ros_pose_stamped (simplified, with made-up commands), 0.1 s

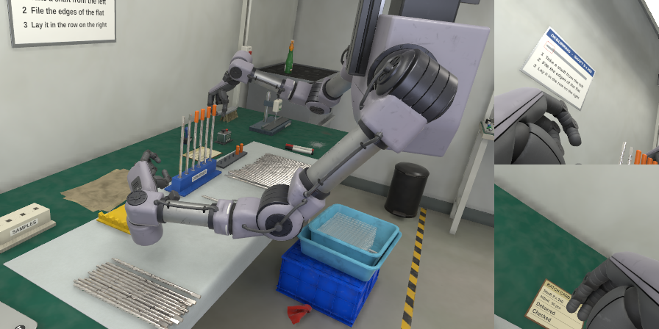R 489 -616 220, -14 4 -99, 87 -48 -14, 26, tips 15 26 124, 22 67 126, 5 67 126, -11 40 66, -27 38 60. L 550 -76 199, -20 -98 -9, -74 21 -64, 9, tips 15 -29 108, 22 -63 109, 5 -43 74, -11 -40 66, -27 -38 59. Base. Camera 258 923 646, 6 -93 -38, -99 -11 11
right_pose: {position: {x: 0.4891, y: -0.6159, z: 0.2204}, orientation: {x: -0.859, y: -0.507, z: 0.049, w: 0.052}}
right_gripper: {position: 0.0258}
right_thumb: {thumb_x: 0.0150, thumb_y: 0.0262, thumb_z: 0.1245}
right_index: {index_x: 0.0222, index_y: 0.0669, index_z: 0.1255}
right_middle: {middle_x: 0.0050, middle_y: 0.0672, middle_z: 0.1256}
right_ring: {ring_x: -0.0113, ring_y: 0.0401, ring_z: 0.0657}
right_little: {little_x: -0.0271, little_y: 0.0378, little_z: 0.0597}
left_pose: {position: {x: 0.5499, y: -0.0760, z: 0.1988}, orientation: {x: 0.242, y: -0.698, z: 0.579, w: 0.345}}
left_gripper: {position: 0.0087}
left_thumb: {thumb_x: 0.0155, thumb_y: -0.0294, thumb_z: 0.1080}
left_index: {index_x: 0.0223, index_y: -0.0630, index_z: 0.1091}
left_middle: {middle_x: 0.0050, middle_y: -0.0432, middle_z: 0.0744}
left_ring: {ring_x: -0.0113, ring_y: -0.0404, ring_z: 0.0657}
left_little: {little_x: -0.0271, little_y: -0.0379, little_z: 0.0589}
base: {forward: 0.0000, left: 0.0000, turn_left: 0.000}

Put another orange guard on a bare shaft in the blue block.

right_pose: {position: {x: 0.4691, y: -0.6477, z: 0.1814}, orientation: {x: -0.876, y: -0.477, z: 0.053, w: 0.051}}
right_gripper: {position: 0.0259}
right_thumb: {thumb_x: 0.0151, thumb_y: 0.0258, thumb_z: 0.1245}
right_index: {index_x: 0.0218, index_y: 0.0667, index_z: 0.1255}
right_middle: {middle_x: 0.0050, middle_y: 0.0672, middle_z: 0.1257}
right_ring: {ring_x: -0.0115, ring_y: 0.0404, ring_z: 0.0656}
right_little: {little_x: -0.0275, little_y: 0.0382, little_z: 0.0592}
left_pose: {position: {x: 0.5497, y: -0.0758, z: 0.1990}, orientation: {x: 0.242, y: -0.698, z: 0.579, w: 0.345}}
left_gripper: {position: 0.0086}
left_thumb: {thumb_x: 0.0156, thumb_y: -0.0294, thumb_z: 0.1080}
left_index: {index_x: 0.0226, index_y: -0.0628, index_z: 0.1092}
left_middle: {middle_x: 0.0050, middle_y: -0.0433, middle_z: 0.0738}
left_ring: {ring_x: -0.0116, ring_y: -0.0405, ring_z: 0.0652}
left_little: {little_x: -0.0274, little_y: -0.0378, little_z: 0.0590}
base: {forward: 0.0001, left: 0.0000, turn_left: 0.000}
